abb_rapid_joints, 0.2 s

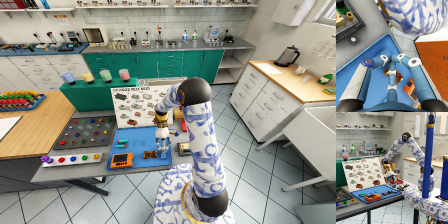R joints -10 34 11 113 7 70 -103, 309 142 69, -61 0 -79, -39 87 31, 3, tips 0 -10 146, 6 4 145, -9 7 146. Torso joints 593. Base. Camera 20 144 717, 68 -6 -73, -9 -100 0
MoveAbsJ [-10.3,33.6,11.2,112.8,7.4,69.7,-103.1], vmax, fine, tool0;
g_MoveTo 2.7;
Set_thumb [0.0,-9.7,146.4];
Set_index [5.9,3.7,144.5];
Set_middle [-9.3,6.5,146.0];
Set_torso [593.3];
Set_base [0.0,0.0,0.0];

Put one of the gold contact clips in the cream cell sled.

MoveAbsJ [-7.5,31.5,8.6,112.9,5.8,72.6,-107.3], vmax, fine, tool0;
g_MoveTo 0.0;
Set_thumb [0.0,-6.3,144.7];
Set_index [3.9,2.6,143.5];
Set_middle [-4.9,2.4,143.4];
Set_base [-0.1,0.1,0.0];
